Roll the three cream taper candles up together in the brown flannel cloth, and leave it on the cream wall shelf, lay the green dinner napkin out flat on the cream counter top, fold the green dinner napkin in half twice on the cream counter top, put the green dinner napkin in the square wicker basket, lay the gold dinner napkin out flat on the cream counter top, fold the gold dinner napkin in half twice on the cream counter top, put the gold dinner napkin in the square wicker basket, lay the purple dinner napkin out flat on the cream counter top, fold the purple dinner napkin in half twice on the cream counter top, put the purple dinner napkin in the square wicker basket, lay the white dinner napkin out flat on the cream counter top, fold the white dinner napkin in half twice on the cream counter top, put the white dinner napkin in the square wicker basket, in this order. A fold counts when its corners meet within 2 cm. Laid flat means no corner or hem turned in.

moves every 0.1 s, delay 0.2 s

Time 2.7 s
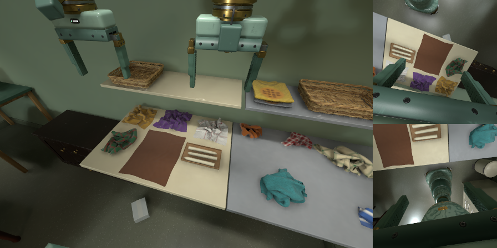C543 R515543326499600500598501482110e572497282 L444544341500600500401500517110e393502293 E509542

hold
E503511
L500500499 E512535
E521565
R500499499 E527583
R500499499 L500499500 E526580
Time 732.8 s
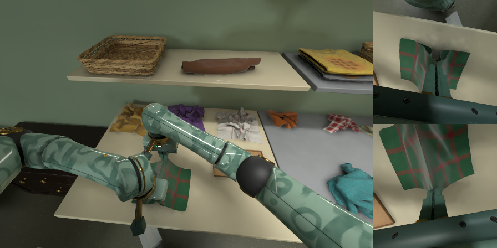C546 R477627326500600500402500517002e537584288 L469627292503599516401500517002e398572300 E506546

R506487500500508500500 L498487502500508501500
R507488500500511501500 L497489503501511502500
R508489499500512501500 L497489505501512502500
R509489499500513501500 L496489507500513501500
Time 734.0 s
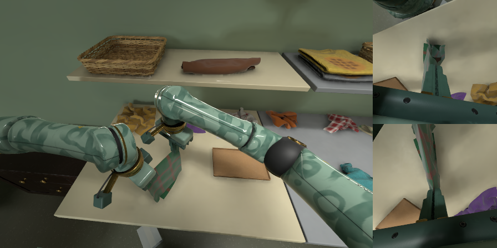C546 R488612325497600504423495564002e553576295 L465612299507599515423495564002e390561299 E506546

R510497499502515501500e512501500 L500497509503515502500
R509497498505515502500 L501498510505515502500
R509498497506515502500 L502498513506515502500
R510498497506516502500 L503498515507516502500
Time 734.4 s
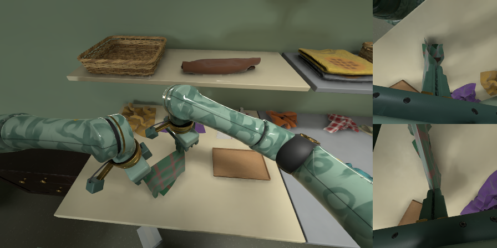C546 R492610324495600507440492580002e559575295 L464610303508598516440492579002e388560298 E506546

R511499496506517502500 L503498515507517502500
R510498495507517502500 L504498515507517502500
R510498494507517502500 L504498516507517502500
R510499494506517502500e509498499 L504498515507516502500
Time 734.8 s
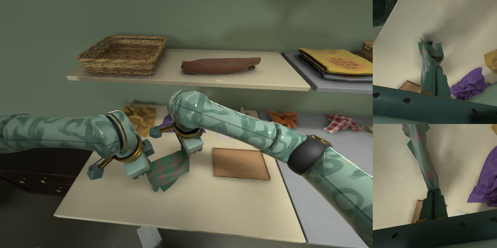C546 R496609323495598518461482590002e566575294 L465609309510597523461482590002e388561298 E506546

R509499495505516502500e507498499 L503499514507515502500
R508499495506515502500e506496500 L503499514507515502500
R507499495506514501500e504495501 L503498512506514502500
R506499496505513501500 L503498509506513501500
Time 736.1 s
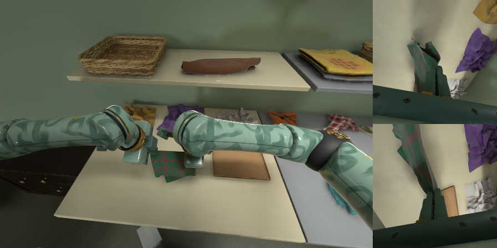C546 R503609319503593537510462592002e572571295 L469609321519592535509463592002e387565295 E506546

R494500499 L500495500
R494499499500500500515 L500493500
L500491500
R499498500500500500518 L500490501
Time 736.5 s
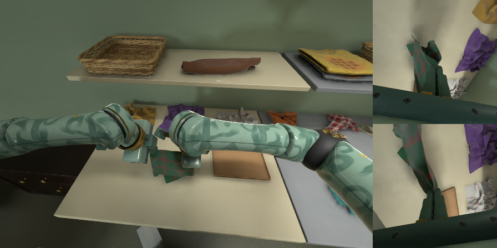C546 R501609319504593537510463592005e570571295 L469607321519592535508463592002e387564295 E506546

R501497500 L501490500500501500500
R502495499 L501490500
R504494497500499502500 L501489500
R507492496499498505500 L501488501
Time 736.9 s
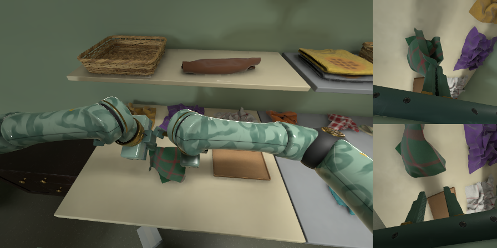C546 R501608319504593537510463592035e569570296 L469603321520592535509463592002e387562296 E506546

R511491494498497507500 L501486501
R514489492498497508504 L501484501499500499500
R515489490498497509500 L501482502
R516489490498497509505e528511485 L501481502500501499500
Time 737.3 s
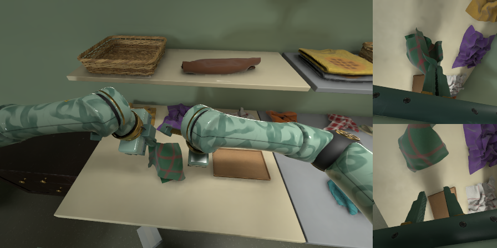C546 R504604317495593536509465593035e575570294 L469598322520592535509463592002e387558298 E506546

R515492492498497509500e525514483 L502480502500501499500
R512495495498497510500e523514482 L502479502
R509498497498497511500e521516480 L501478502499500499500
R506499498498498512500e518518478 L501478502499501499500
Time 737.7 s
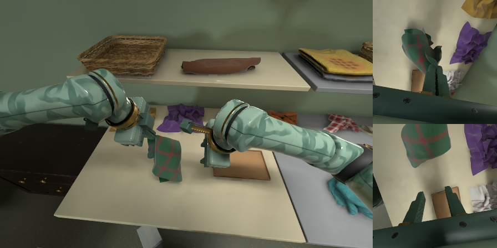C546 R511600313480592533510468594040e587574288 L470589323522591534509463593002e387553299 E506546

R504501498497498512503 L502478503499501499500
R504502498497497513504 L502477503500501498500
R504503498497497514500 L502478503
R504503498498498514500 L501478503499500499500
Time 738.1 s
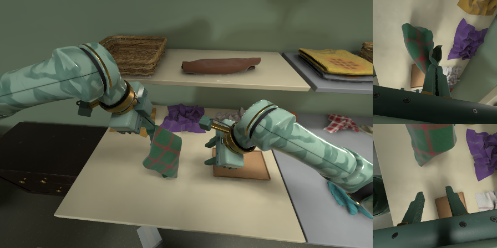C546 R513600312463588529511474596044e595582279 L470580324524591533509464593002e388548300 E506546

R503503498498498514500 L502479502499500499500
R503503498497497514500 L501480502500501499500
R503504498497497514503 L501481502500501499500e503494502
R502503498498497514500 L501483502499500499500
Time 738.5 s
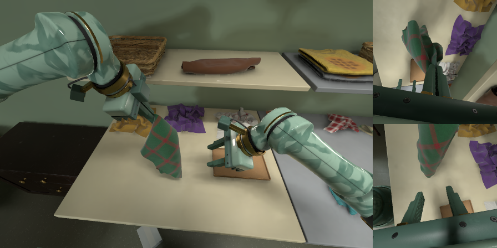C546 R515602312444579524512479597044e601589267 L471571326526591532509465593002e388542301 E506546

R502503498498498514500 L501484502499500499500
R502503498497498514500e501513477 L501486501500501499500
R502503498497498513500 L501488501500501499500
R502502499498498513503 L501490501
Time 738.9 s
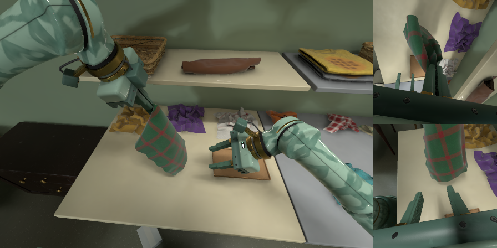C546 R516603311428567519512485598047e604594256 L471564327527591531509466593002e390539301 E506546

R502502499498498512500 L501493501500500499500
R502501498498498511500 L501496500
R501501499498498509500 L500498500500500499500
R501501499498499507500
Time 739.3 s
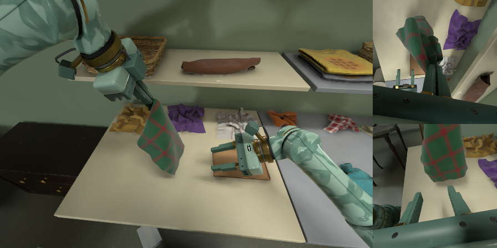C546 R517604311416553514511491599050e604599248 L472560327529591531509466593002e390537301 E506546

R502501499498500506500
R502501499498500505500
R502501499499500505500
R501501499498500505500
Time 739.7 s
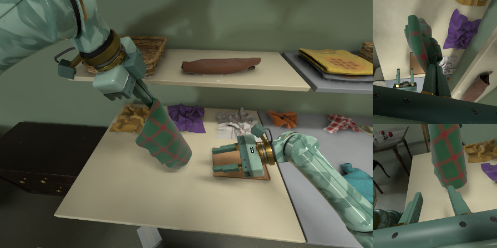C546 R518605310411544512510495599050e603601245 L472560327529591531509466593002e390537301 E506546

R501501499498500505500
R501500499499499505500
R501500499499499505500
R501500499499500504500
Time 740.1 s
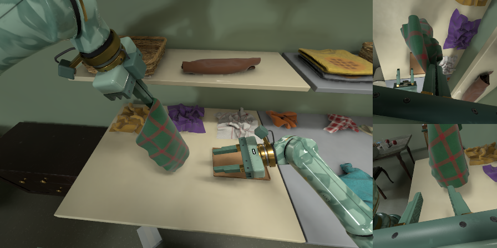C546 R518605310408537511511498599050e602602242 L472560327529591531509466593002e390537301 E506546

R501500499499500503500
R500500500499500503500
R500500500499500502500
hold
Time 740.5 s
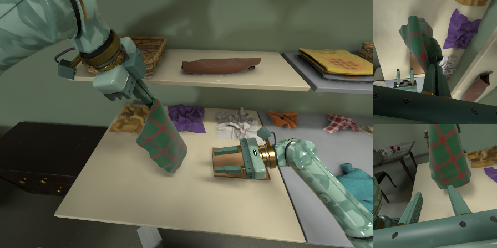C546 R519605310406532510510499600050e602603241 L472560327529591531509466593002e390537301 E506546

hold
hold
hold
hold
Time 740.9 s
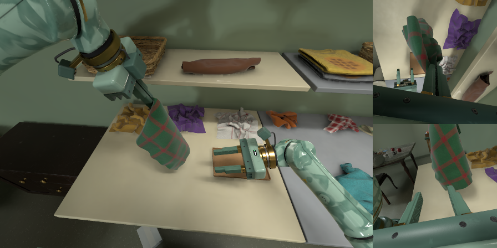C546 R519605310405531509510500599050e601604241 L472560327529591531509466593002e390537301 E506546

hold
hold
hold
hold
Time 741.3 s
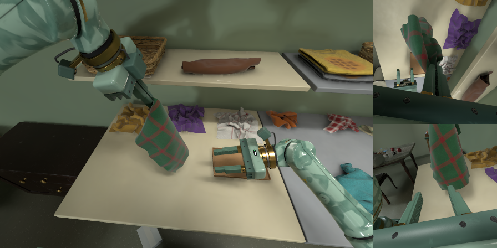C546 R519605310405531509510500599050e601604241 L472560327529591531509466593002e390537301 E506546

hold
hold
hold
hold
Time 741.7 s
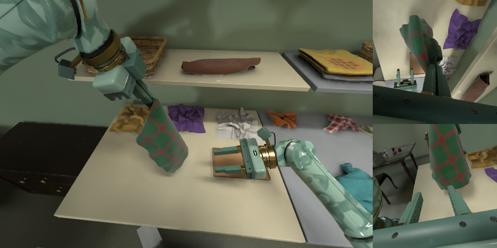C546 R519605310405531509510500599050e601604241 L472560327529591531509466593002e390537301 E506546

hold
hold
hold
hold
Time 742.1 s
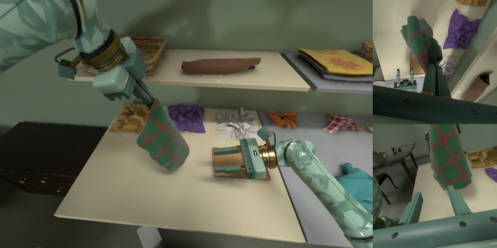C546 R519605310405531509510500599050e601603241 L472560327529591531509466593002e390537301 E506546

hold
hold
hold
hold
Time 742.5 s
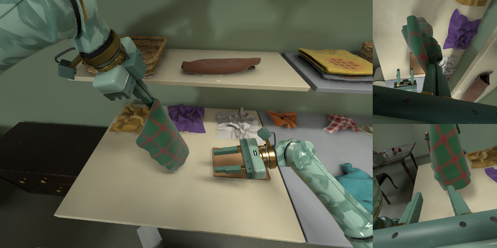C546 R519605310405531509510500599050e601604241 L472560327529591531509466593002e390537301 E506546

hold
hold
hold
hold
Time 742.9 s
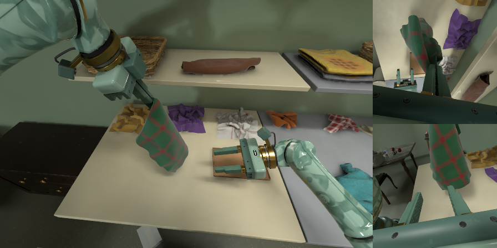C546 R519605310405531509510500599050e601604241 L472560327529591531509466593002e390537301 E506546

hold
hold
L500499499
L500497499501500500500
R499500500500500501500 L500494499502501499500
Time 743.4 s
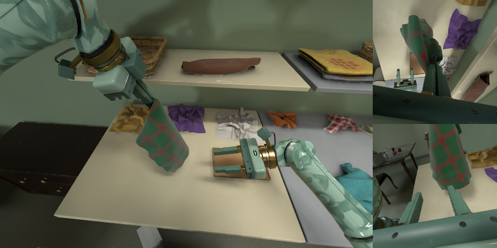C546 R519605310405531509510500599050e601604241 L472560327529591531509466593002e390537301 E506546

R498500501500500502500 L501489499503501499500
R497501501 L501485498504501498500
R497501501500500502500 L502481497504501498500
R496502501 L502478496505500498500
